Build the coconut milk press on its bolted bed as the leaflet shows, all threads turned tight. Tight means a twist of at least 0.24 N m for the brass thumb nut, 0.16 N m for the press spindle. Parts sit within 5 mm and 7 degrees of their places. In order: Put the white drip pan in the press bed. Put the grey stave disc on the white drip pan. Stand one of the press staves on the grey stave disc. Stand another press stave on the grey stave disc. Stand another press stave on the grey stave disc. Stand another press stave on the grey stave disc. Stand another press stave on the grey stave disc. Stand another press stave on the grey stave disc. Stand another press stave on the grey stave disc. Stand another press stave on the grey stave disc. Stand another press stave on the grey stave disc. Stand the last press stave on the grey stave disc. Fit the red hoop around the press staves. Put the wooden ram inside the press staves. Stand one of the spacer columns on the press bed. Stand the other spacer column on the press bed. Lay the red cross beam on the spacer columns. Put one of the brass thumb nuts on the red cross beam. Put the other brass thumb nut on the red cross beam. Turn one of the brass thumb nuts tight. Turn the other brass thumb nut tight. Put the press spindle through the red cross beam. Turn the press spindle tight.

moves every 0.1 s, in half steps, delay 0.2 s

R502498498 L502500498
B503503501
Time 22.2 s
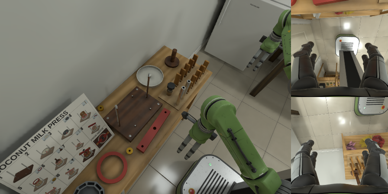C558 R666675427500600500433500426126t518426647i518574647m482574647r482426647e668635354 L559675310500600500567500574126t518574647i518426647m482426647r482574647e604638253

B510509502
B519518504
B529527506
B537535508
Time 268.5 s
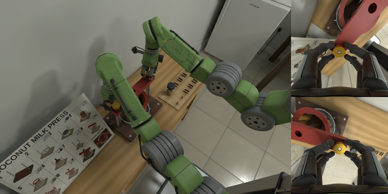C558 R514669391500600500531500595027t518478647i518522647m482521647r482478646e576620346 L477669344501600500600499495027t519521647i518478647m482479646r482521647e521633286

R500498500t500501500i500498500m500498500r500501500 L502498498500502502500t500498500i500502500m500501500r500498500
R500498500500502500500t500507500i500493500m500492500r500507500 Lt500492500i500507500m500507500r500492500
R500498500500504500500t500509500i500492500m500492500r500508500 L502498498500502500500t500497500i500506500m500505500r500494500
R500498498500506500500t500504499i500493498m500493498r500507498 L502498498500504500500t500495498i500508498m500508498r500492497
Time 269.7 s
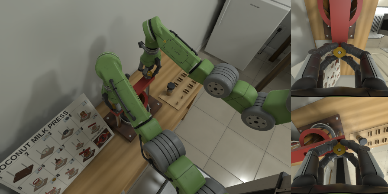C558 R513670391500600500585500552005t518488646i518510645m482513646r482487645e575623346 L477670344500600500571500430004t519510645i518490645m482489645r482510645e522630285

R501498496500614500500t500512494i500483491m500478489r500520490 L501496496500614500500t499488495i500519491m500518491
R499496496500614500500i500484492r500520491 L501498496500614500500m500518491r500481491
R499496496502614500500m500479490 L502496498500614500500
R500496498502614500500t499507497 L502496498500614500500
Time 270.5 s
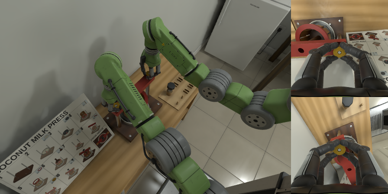C558 R514670391500600500546500411000t520495643i518508644m482513646r482488645e573632348 L477670344500600500425500434001t520507645i518490645m482491644r482509645e523622284

R498496500502614500500 L501496496500614500500
R498496500500614500500 L501498496500614500500e498498502
R500496500500614502500e493500507 L501498496500614500500e496506503
R500496500500614500500 L501498496500614500500
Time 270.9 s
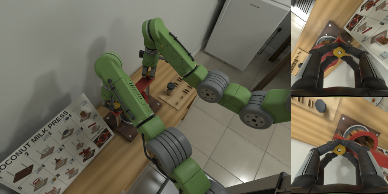C558 R514670391500600500466500406000t520495643i518508644m482512646r482488645e572635348 L477670344500600500400500510001t520507645i518491645m482491644r482510645e523620283

R500496500500614500500e495494503 L499498496500614500500e498498502
R500496500500614500500 L499498496500614500500
R502496502500614500500 L499496496500614500500
R502496502500616500500 L499496496500614502500
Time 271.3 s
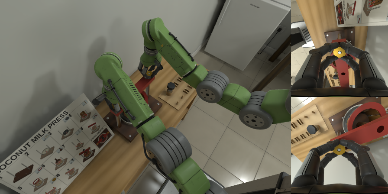C558 R513670391500600500408500460000t520494643i518508644m482512646r482488645e572635348 L477670344500600500439500579000t520507645i518491645m482491644r482509645e523621283

R502496500500616500500 L502498498500614502500
R502496500500614500500e505470497 L502498498500614500500e495518507
R502498500500614502500e504470497 L502496498500614500500e491532508
R504498499500614502500e505478497 L501498496500614500500e495522505
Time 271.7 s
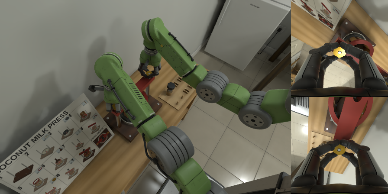C558 R513670391500600500409500541000t520495643i518508644m482512646r482488645e572635348 L477670344500600500517500599001t520507645i518491645m482491644r482509645e524617282

R504496497500614502500 L502498498500616500500
R504498497500608500500 L502498498500608500500
R504498497500568500500 L502496498500568502500
R504498497500526500500 L502496498500528500500
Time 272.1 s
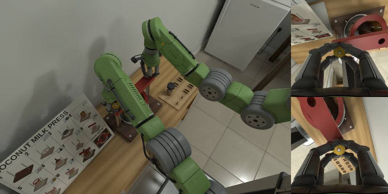C558 R513670391500600500467500594000t520495643i518508644m482512646r482488645e573631347 L477670344500600500583500555000t520507645i518491645m482491644r482510645e523621283

hold
Lt498493497i500513495m500512495r500486494
hold
hold
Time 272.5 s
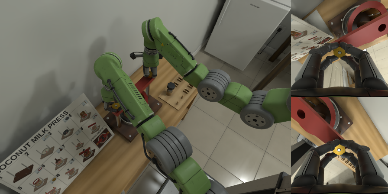C558 R513670391500600500487500599000t520495643i518508644m482512646r482488646e572633348 L477670344500600500593500537001t520508645i518490645m482491645r482510645e523619283

Rt499504498i500487494m500482492r500517492 L502498498500498502500t499495497i500511495m500510495r500488495
Rt499496500i500497498m500493496r500507496 Lt499502499i500502498m500502498r500497498
R504496497500496502500t499487503i500509502m500505500r500495500 L502498498500496500500t499511501i500492501m500492501r500508501
R504498497500492500500t499485503i500513502m500509501r500491501 L502498498500492500500t499513502i500488501m500488502r500511501
R504498497500482500500t499485503i500514502m500510501r500491501 L502498498500484500500t499512502i500487502m500487502r500512502
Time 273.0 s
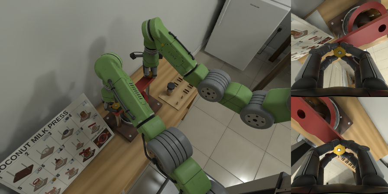C558 R513670391500600500487500599000t520493643i518508644m482513646r482487645e572633348 L477670344500600500593500538004t520510645i518490645m482490645r482511645e523619283

R502498498500468500500m500507501r500493501 L504498497500470500500t499507501r500509501
R502498498500438500500t500498501i500503501m500503501r500498501 L502498498500438500500t499501500i500498500m500497500r500503500
R502498498500406500500t500501500 L502500498500406500500t500499500m500501500r500499500
R502498498500390500500t500502500m500499500r500501500 L502500498502390500500
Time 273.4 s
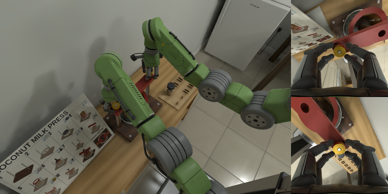C558 R513670391500600500469500595030t519477646i518522646m482522647r482478646e573632348 L477669344500600500585500553030t518523647i518477647m482477647r482523647e523620283

R502498498500386500500i500499500 L501500496500388500500i500501500
R502498498502386500500 L501500496500388500500
R502498498502386500500 L502498498500386500500
R502498498500386500500 L502498498500386500500
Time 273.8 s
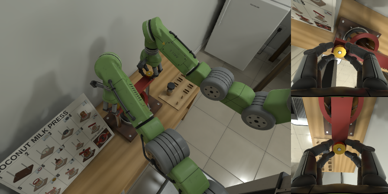C558 R513670391500600500411500546028t519478647i518522647m482522647r482478647e574629347 L477670344500600500524500597028t519522647i518478646m482478646r482521647e523624284

R502498498500386500500 L502498498500388500500
R502498500500386500500 L502498498500388500500
R502498498500386500500 L502498498500386500500
R502498498500388500500 L502498498500386500500
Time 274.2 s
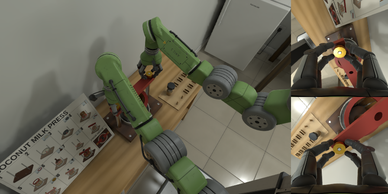C558 R513670391500600500406500466027t519479647i518522647m482522647r482478647e575625346 L477670344500600500445500584027t519522647i518479646m482479646r482521647e522629284

R502498498502386500500e498488500 L502500498500388500500
R502498498502386500500 L502498498500388500500
R502498498500386500500 L502498498500388500500
R502496498500386500500 L502496498500388500500
